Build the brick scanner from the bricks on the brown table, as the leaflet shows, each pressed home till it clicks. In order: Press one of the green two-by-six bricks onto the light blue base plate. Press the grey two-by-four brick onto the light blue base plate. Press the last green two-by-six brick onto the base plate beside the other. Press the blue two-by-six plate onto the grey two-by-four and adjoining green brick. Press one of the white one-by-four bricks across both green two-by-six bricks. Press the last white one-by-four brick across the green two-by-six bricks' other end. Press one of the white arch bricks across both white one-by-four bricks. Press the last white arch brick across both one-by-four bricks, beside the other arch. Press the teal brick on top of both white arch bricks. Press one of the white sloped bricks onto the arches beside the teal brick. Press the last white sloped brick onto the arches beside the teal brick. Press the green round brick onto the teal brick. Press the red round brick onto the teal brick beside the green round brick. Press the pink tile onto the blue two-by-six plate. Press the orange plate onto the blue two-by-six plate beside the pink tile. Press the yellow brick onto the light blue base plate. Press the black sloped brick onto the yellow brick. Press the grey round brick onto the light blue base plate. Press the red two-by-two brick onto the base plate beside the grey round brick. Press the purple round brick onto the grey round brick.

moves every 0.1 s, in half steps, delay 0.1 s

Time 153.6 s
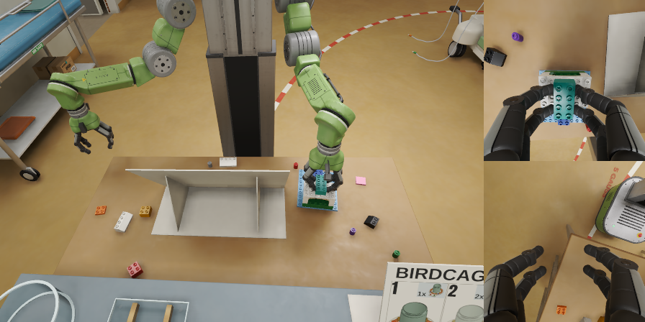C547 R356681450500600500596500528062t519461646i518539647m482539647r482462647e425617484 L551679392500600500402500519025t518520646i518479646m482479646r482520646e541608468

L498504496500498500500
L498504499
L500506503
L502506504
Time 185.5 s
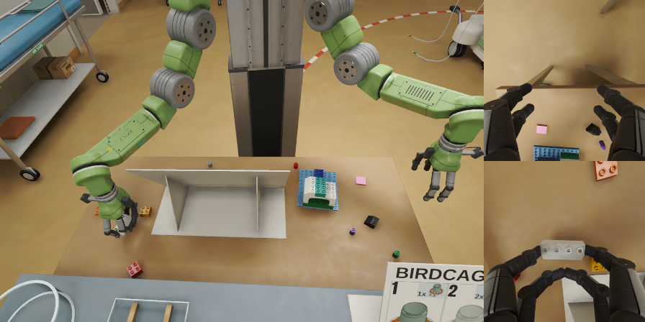C547 R403691369500600500512500599057t519461646i518535646m482505640r482494640e446613432 L629680390500600500489500401101t519558647i518442647m482442647r482558646e577612447

R587484411
R603486426
R615486447
R620484460
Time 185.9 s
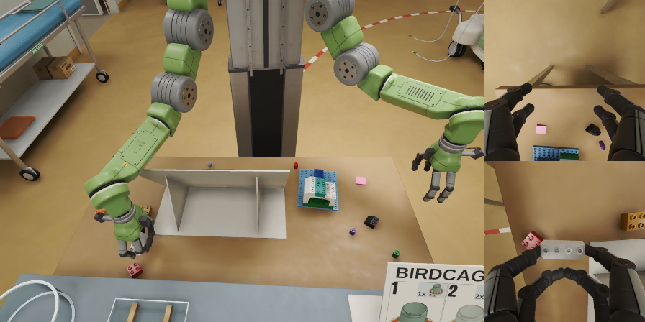C547 R422688351500600501512499599057t519461646i518535646m482505640r482494640e450610422 L629680389500600500489500401101t519558647i518442647m482442647r482558646e577612447

R627486474
R627486480
R628488486
R628488489498502499500
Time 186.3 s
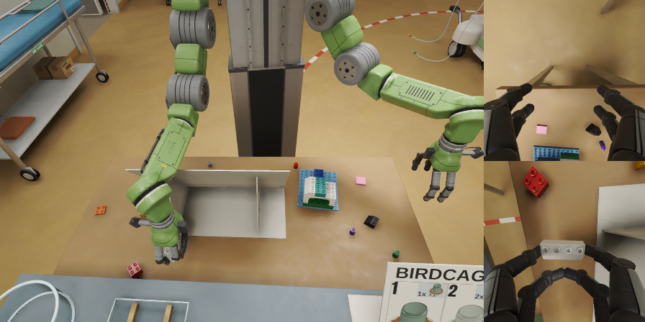C547 R448685346499600500512500599057t519461646i518535646m482505640r482494640e459611421 L629680390500600500489500401101t519558647i518442647m482442647r482558646e577612447

R627486490
R627486493
R627486493
R627488493
